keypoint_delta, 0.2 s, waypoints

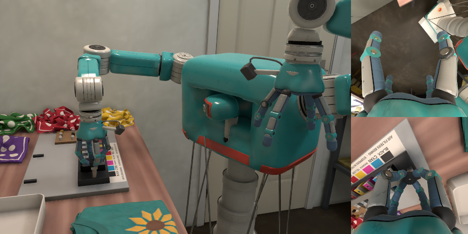R -228 399 821, 1 100 1, -86 1 -51, 21, tips 0 -17 123, 18 0 123, 0 18 123, -17 0 123. L 216 187 524, 0 100 -1, -64 1 77, 126, tips 0 73 123, 73 0 123, 0 -73 123, -73 0 123. Base. Camera 488, 1 30 95, 100 -3 0

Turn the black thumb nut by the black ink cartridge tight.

R499499500492501479510501519t500516491i476500486m500475486r522500486 L500500500
